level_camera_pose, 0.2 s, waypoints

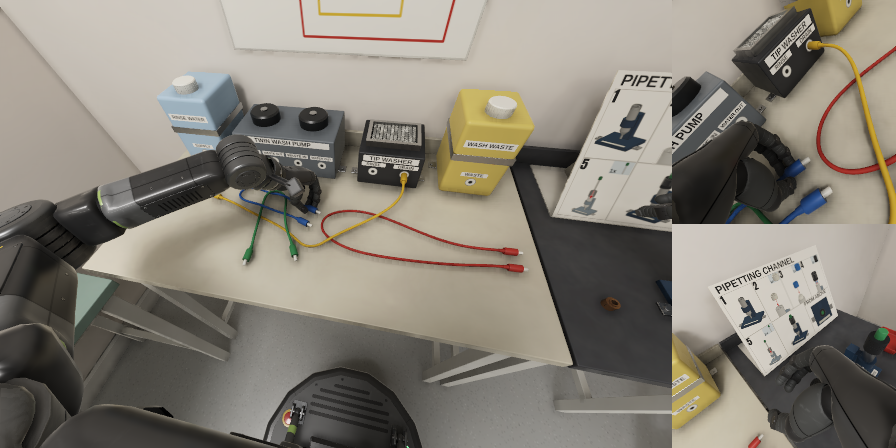R 439 271 222, -31 76 56, 93 13 34, 29, tips 15 25 124, 24 69 125, 6 69 125, -10 41 66, -22 39 60. L -82 467 407, 7 100 -5, -59 0 -81, 8, tips 15 -35 123, 24 -61 125, 6 -55 124, -9 -40 58, -21 -40 53. Base. Head 12 46. Camera 483, -2 80 60, 100 3 0
R610568306469576556593513534029t500500500i500500500m500500500r500500500l500500500 L479617352507600495441500419008t500500500i500500500m500500500r500500500l500500500 B500500500 E500500

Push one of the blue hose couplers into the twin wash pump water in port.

Ri500501500l501500499 L478611352509600497452502412000t503478491i498512496m499511495r500499498l500499498
